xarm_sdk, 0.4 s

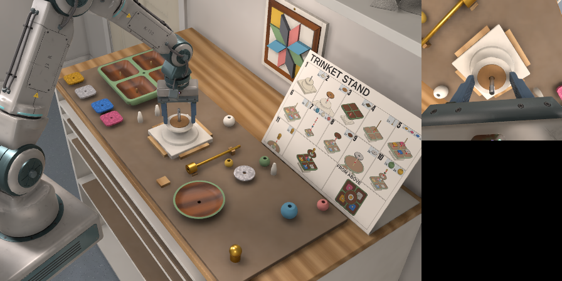R 552 -28 85, 0 0 -100, -67 74 0, 68. Base. Camera -283 -844 995, 58 49 -65, 64 -77 0
arm.set_servo_cartesian([552.4, -28.1, 84.6, -179.8, 0.0, -138.0])
arm.set_gripper_position(522)
base.move(0.0, 0.0, 0.0)

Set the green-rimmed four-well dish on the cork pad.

arm.set_servo_cartesian([555.6, -27.0, 99.8, -181.4, 0.0, -140.0])
base.move(-0.2, 0.0, 0.0)
